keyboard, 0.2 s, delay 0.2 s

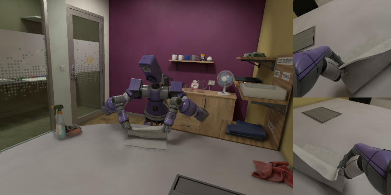R -102 511 1228, 47 86 19, -2 22 -97, 0, tips 13 43 124, 21 54 126, 4 54 125, -13 48 122. L 155 510 1188, -11 96 27, 32 -22 92, 0, tips 19 -46 122, 23 -57 126, 5 -52 124, -12 -49 121. Base. Camera 617, 1 22 97, 100 -4 0

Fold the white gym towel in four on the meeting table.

R> a1 f10 s6 i4 j2 L> a1 f11 s6 i4 q1 l3
